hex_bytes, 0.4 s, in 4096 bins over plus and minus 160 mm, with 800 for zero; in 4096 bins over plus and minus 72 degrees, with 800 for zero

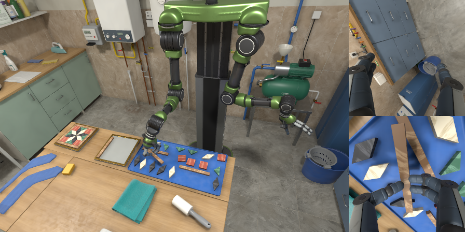R -223 973 785, 1 100 -1, 73 0 69, 9, tips 0 -14 129, 12 12 131, -12 12 131. L 687 922 848, 59 71 -38, -39 66 64, 126, tips 0 75 145, 12 -74 147, -12 -74 147. Base. Camera 1874, -6 65 76, 100 9 0

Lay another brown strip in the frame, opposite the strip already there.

B706047FC80B7FEB20FFF800800800800800800800800800800800800800800800000800800800800800800800800800800800800
